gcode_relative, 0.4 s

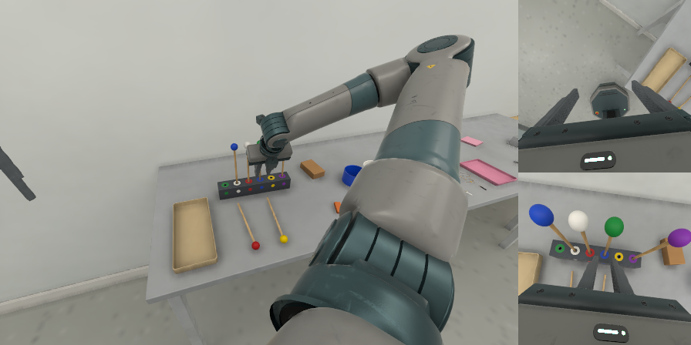R 446 -599 114, 38 -34 -86, -66 -75 0, 30. L 602 -12 321, 0 0 -100, 0 -100 0, 128. Camera 104 -75 582, 45 -66 -60, -83 -56 0

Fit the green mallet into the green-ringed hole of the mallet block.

T1 G91 G1 X23.0 Y-18.9 Z-1.5 A0.0 B0.0 C0.0 S24.2
T2 G91 G1 X0.1 Y-0.2 Z0.0
